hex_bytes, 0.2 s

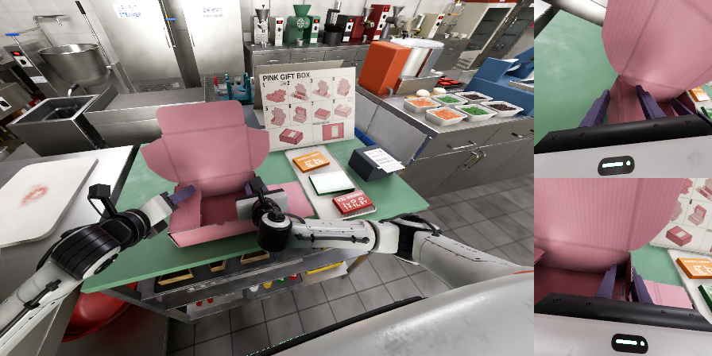R -45 438 397, -23 43 87, 97 0 25, 29. L -253 416 332, 10 52 85, 83 -51 22, 62. Base. Head -15 46. Camera 478, 0 72 70, 100 0 0

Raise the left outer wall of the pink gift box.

81980182E800800800C5180080080080080080084E800800800800800
